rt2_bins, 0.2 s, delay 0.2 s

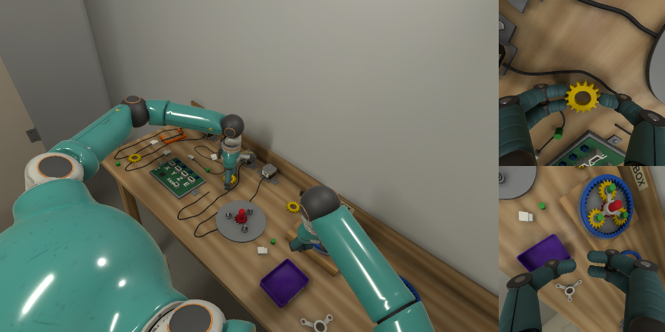R 464 -251 143, 33 -1 -94, 79 -55 28, 14, tips 0 -16 129, 12 15 130, -12 15 130. L 559 140 11, 0 -1 -100, -80 -60 0, 41, tips 0 31 130, 12 -27 131, -12 -28 131. Base. Camera 11 -365 782, 58 45 -68, 67 -73 9

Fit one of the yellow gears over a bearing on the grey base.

0 128 128 128 128 128 128 227 128 128 128 128 128 128 128 128 128 104 104 139 118 106 139 202 128 128 128 128 128 128 128 128 128 128 128 128
